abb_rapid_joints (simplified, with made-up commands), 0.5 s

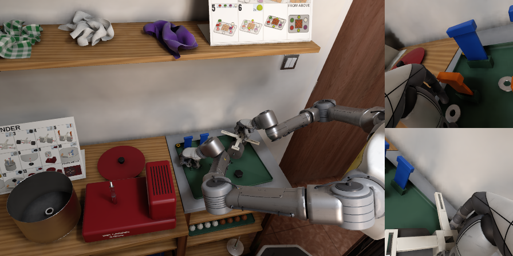R joints 45 42 -66 113 20 -87 92, 629 -148 912, 1 4 -100, 96 -27 0, 18, tips 15 28 133, 17 77 135, 7 48 68, -11 46 60. L joints 59 32 -85 81 26 -67 99, 737 131 832, 1 1 -100, -95 -32 -1, 21, tips 15 -25 122, 17 -76 124, 7 -47 81, -11 -43 71. Torso joints 807. Base. Camera 176 842 1915, 46 -58 -67, -74 -67 7
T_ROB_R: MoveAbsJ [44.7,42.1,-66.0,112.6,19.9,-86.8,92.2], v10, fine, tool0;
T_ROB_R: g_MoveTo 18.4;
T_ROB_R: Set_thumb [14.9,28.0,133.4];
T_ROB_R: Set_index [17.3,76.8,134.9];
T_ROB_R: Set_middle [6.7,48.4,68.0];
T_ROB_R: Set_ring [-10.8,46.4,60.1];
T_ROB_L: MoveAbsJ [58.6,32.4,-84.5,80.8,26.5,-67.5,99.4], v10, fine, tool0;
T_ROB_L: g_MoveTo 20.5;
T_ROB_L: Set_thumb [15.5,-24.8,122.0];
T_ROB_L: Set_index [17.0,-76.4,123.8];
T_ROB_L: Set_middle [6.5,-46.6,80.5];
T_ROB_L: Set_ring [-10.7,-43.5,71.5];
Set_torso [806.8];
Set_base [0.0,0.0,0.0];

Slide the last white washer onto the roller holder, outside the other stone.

T_ROB_R: MoveAbsJ [44.9,42.2,-65.8,113.1,20.2,-87.2,92.2], v10, fine, tool0;
T_ROB_R: g_MoveTo 3.5;
T_ROB_R: Set_thumb [15.9,68.0,116.3];
T_ROB_R: Set_index [23.2,33.7,115.9];
T_ROB_R: Set_middle [6.7,48.5,68.0];
T_ROB_R: Set_ring [-10.8,45.6,60.7];
T_ROB_L: MoveAbsJ [58.2,31.6,-84.7,79.9,25.2,-67.2,100.0], v20, fine, tool0;
T_ROB_L: g_MoveTo 20.6;
T_ROB_L: Set_thumb [15.2,-24.4,122.0];
T_ROB_L: Set_index [16.6,-76.4,123.8];
T_ROB_L: Set_middle [6.5,-46.7,80.2];
T_ROB_L: Set_ring [-10.7,-43.5,71.2];
